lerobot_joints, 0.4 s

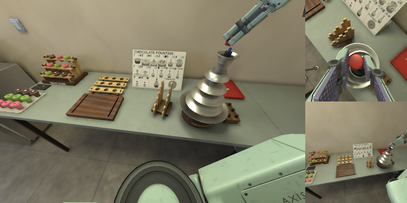R joints 75 117 -52 64 -54 110 146, 670 -217 463, 33 38 -86, 76 -65 1, 25. Torso joints 619. Base. Camera 236 10 550, 70 9 -71, 12 -99 0
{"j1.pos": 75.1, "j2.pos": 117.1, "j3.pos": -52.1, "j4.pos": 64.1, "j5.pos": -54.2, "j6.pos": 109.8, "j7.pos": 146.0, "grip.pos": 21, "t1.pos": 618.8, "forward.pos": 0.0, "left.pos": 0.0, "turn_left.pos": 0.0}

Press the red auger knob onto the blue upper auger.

{"j1.pos": 75.2, "j2.pos": 116.8, "j3.pos": -52.5, "j4.pos": 63.1, "j5.pos": -54.8, "j6.pos": 110.1, "j7.pos": 144.6, "grip.pos": 13, "t1.pos": 618.8, "forward.pos": 0.0, "left.pos": 0.1, "turn_left.pos": 0.0}
